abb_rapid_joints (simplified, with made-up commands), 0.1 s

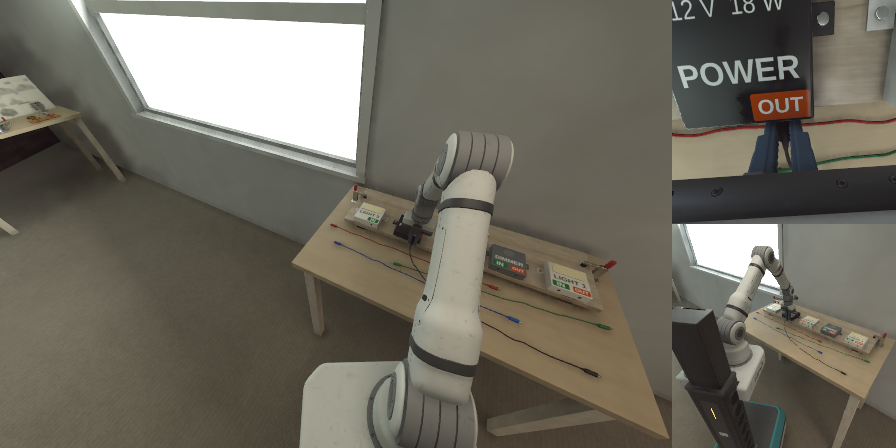R joints 17 44 97 0 39 12, 604 -168 861, 0 0 -100, -49 -87 0, 10. Torso joints 516. Base. Camera 5 148 1551, 71 -2 -70, -2 -100 0
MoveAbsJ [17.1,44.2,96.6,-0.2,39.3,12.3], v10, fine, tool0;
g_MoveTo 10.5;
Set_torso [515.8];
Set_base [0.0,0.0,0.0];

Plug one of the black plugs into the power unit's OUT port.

MoveAbsJ [17.1,44.2,96.7,0.0,39.1,12.1], v10, fine, tool0;
g_MoveTo 25.5;
